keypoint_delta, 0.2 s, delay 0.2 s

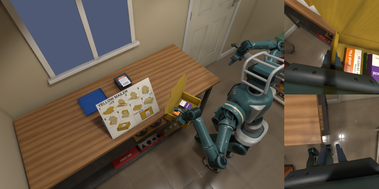R 699 1081 1147, -15 98 16, 74 0 67, 28. L 170 1102 629, -46 84 29, 56 2 83, 9. Base. Camera 2095, -4 79 61, 100 5 0

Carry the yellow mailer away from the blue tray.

R500500500 L508511585500498499508499515 B500500500
